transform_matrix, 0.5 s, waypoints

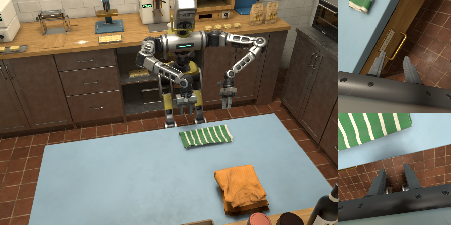R 560 -92 892, 10 0 -99, 0 -100 0, 40. L 471 187 827, 64 -24 -72, -76 -32 -57, 40. Base. Camera 1832 -397 1932, -78 12 -62, 18 98 -2
right matrix: 0.995 0.002 0.101 0.560 0.003 -1.000 -0.003 -0.092 0.101 0.004 -0.995 0.892; gripper: 0.040
left matrix: 0.096 -0.758 0.645 0.471 -0.915 -0.323 -0.243 0.187 0.393 -0.566 -0.725 0.827; gripper: 0.040
base: 0.000 0.000 0.000

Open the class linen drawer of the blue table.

right matrix: 0.995 0.002 0.101 0.560 0.003 -1.000 -0.004 -0.092 0.101 0.004 -0.995 0.893
left matrix: -0.270 -0.699 0.662 0.469 -0.923 -0.009 -0.385 0.211 0.275 -0.715 -0.643 0.768
